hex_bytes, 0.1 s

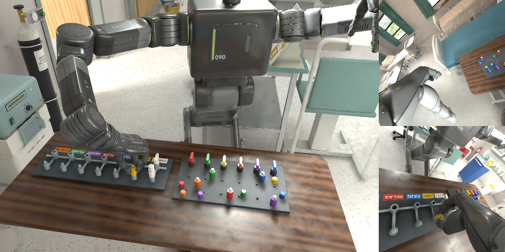R -152 554 595, 0 100 1, 76 0 65, 7, tips 15 35 124, 24 58 125, 6 57 125, -10 42 56, -22 42 51. L 441 251 741, 0 100 0, -9 0 100, 96, tips 15 12 123, 21 -106 124, 4 -106 125, -13 -107 122, -28 -104 102. Base. Camera 1476, 0 57 82, 100 0 0

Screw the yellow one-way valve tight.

8018067F380780C958FFF8008008008008008008008008008008008008008008008068077FD800800800000800800800800800800800800800800800800800800800800800800
